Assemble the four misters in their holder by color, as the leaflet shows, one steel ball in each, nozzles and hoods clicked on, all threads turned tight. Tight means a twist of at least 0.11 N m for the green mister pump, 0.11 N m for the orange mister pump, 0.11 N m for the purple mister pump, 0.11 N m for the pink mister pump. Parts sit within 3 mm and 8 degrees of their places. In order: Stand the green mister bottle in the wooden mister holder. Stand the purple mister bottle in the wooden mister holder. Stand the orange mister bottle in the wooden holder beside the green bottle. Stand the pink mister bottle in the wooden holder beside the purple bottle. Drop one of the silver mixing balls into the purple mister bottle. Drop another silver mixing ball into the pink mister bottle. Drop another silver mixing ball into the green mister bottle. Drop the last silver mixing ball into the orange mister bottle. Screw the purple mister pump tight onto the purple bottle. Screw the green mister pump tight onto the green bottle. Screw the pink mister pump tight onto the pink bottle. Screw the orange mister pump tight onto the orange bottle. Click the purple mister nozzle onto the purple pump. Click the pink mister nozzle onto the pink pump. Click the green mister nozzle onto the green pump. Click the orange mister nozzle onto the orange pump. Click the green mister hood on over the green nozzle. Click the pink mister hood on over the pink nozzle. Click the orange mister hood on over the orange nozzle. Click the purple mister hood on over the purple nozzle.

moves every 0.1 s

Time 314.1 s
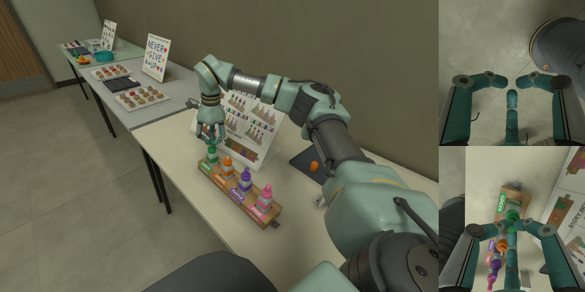C540 R495607379499600500589501546008t500488645i510506645m489507645e558556346 L392593266500600500593500535015t500516632i514492632m486492632e363551205

R501508499
R501512499t500524485i473484478m529482476
R501515499t500525484i472483477m530481475
R502517499t500525483i471483476m531480473
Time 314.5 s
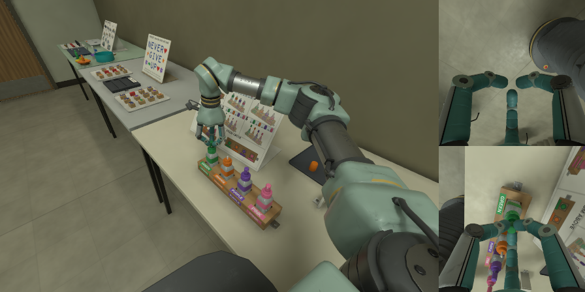C540 R495608379498600501589501545008t500488645i510506645m489507645e558557347 L392593266500600500593500535015t500516632i514492632m486492632e362551206

R502516499i470482474m531481473
hold
R502513499t500526482i469482472m533481471
Rt500528481i467481470m534480469
Rt500528480i466480469m535479468
Rt500529479i466480468m535479466
R502512499
R502507499
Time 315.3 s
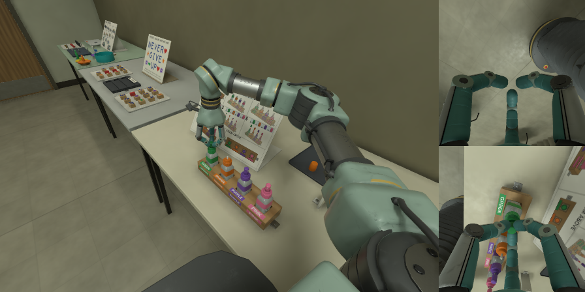C540 R494609380498600501589501545007t500489644i510506644m490507645e558557347 L392593267500600500593500535015t500516632i514492632m486492632e362551206

R502501499i465480467m536478466
R502495499
R502491499i465479466m536478465
R502490498
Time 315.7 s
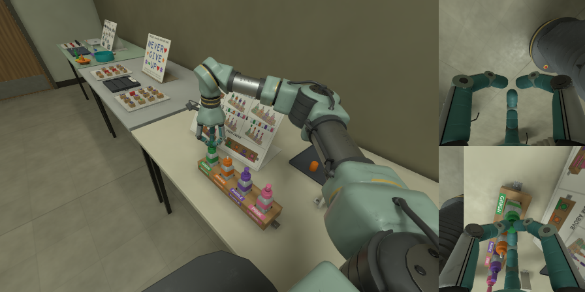C540 R495608379499600500589501545007t500489645i510506644m490507645e558556346 L392593266500600499594500535015t500516632i514492632m486492632e363551205

R501491498t500528481i467481470m534479468
Rt500523486i472484478m529482476
Rt500521487i474485480m527484479
Rt500521487i475485480
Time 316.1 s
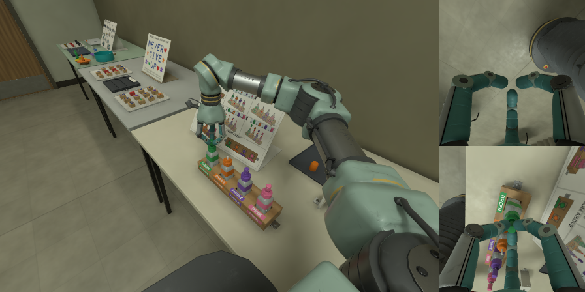C540 R495606379499600500589501546008t500488645i510506645m489507645e558555346 L392593266500600500593500535015t500516632i514492632m486492632e362551205

Rt500521488i475486481m526484480
R501501499t500520488i476486482m525485481
R501505499
R501507499t500520488i476487483m524485482
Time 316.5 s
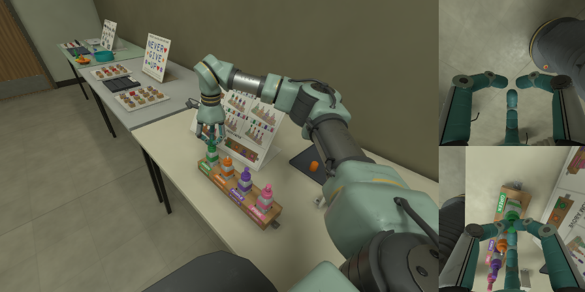C540 R495607379499600500589501546008t500488645i510506645m489507645e558555346 L392593266500600500593500535015t500516632i514492632m486492632e363551205

R501506499i477487483
hold
Ri476486482m525485481
Rt500523486i473485479m528483478
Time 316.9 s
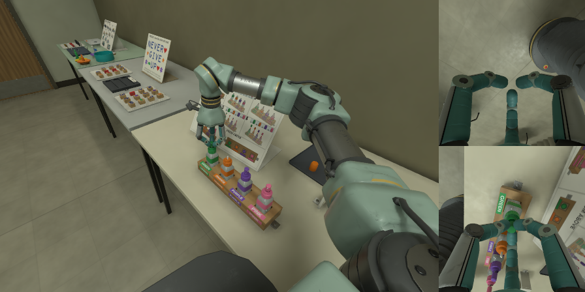C540 R495608379499600500589501546008t500488645i510506645m489507645e558556346 L392593266500600500593500535015t500516632i514492632m486492632e362551205

Rt500525483i470483475m530482474
Rt500526483i469483474m532481473
Rm531481473
hold
Rt500514493i483490489m518489489
Rt500499500i499500500m501500500
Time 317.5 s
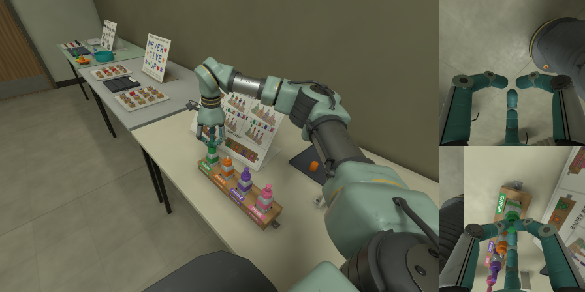C540 R495608379499600500589501546009t500488645i510506645m489507646e558556346 L392593266500600500593500535015t500516632i514492632m486492632e362551205

Rt500499500i501501500m499501500
Rt500498500i502501500m498501500
Rt500497499i502501499m497501499
Rt500496500i503501500m497501500
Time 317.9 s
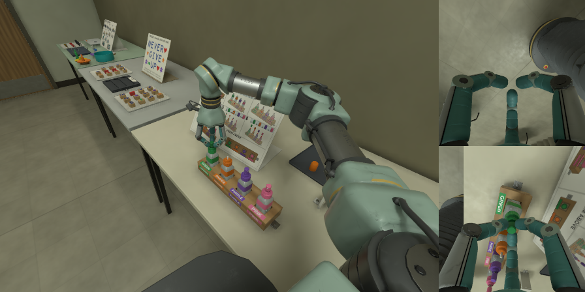C540 R495609379499600500589501546015t500484645i513507645m486508645e558557346 L392593266500600500593500535015t500516632i514492632m486492632e363551205

Rt500497500i502501500m498501500
Ri502501500m498501500
R502493498t500498501i503502501m498501501
R505485496t500498501m498501501
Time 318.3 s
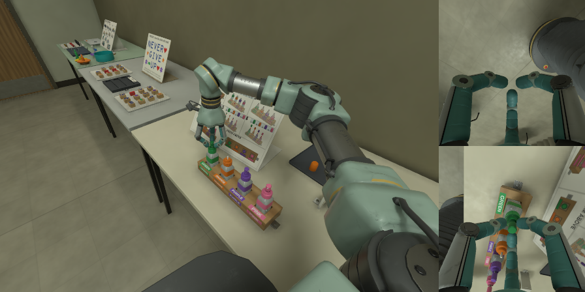C540 R495608379499600500589501546021t500481646i516509645m484510646e558556346 L392593266500600500594500535015t500516632i514492632m486492632e363551205

R515475488500498500500t500498501m498501501
R531468476500497500500i502501501e532487494
R548467465500495500500t500499500e551488488
R560470456500494500500t500499500m499500500e561492483
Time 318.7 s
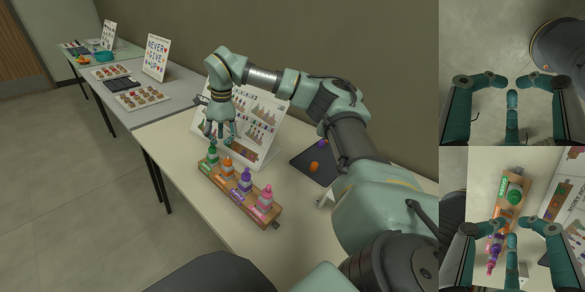C540 R505599371499600501587501549024t500480646i518510646m483510647e567553344 L392593266500600500593500535015t500516632i514492632m486492632e363551205

R563476453500493500500e564494478
R559481455499494499500e559493476
R553485459499494499500e551496476
R547488464499495499500e545497476
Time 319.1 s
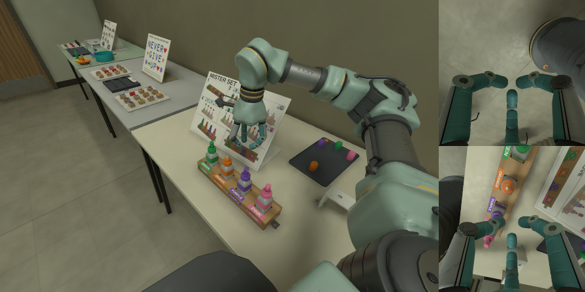C540 R523593357499600501584500555025t500479646i518510647m482510647e587550337 L392592266500600500593500535015t500516632i514492632m486492632e362551205

R540494469499496500500
R532500475499497500500
R522504482
hold
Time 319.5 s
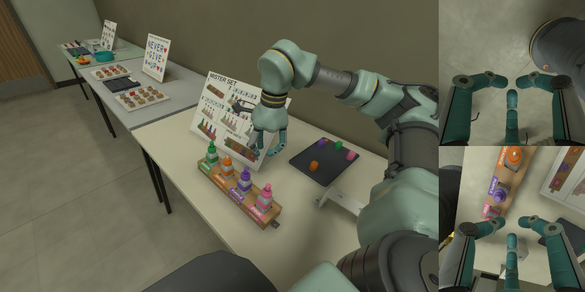C540 R534593350499600500582501558025t500479646i518510647m482510647e599551330 L392592266500600500593500535015t500516632i514492632m486492632e362551205

hold
hold
hold
hold
B501500501
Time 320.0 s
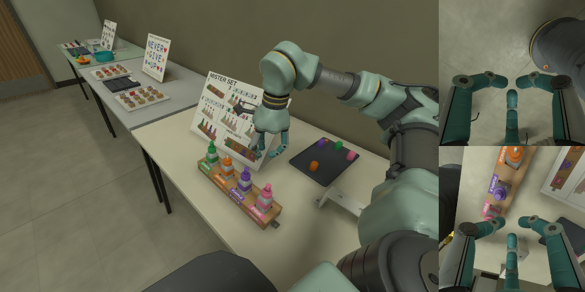C540 R534593349499600500582501558025t500479646i518510647m482510647e600551329 L392592266500600500594500535015t500516632i514492632m486492632e362551205

B507499505
B518497512
B531495521
B542494528
